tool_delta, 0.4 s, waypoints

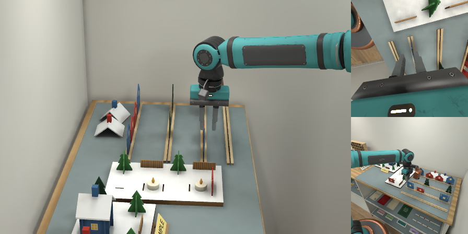R 110 769 1536, 0 100 -1, -100 0 5, 24. Base. Camera 893, 1 44 90, 100 -2 0

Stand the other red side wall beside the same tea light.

R387509514500499500500 B500500500
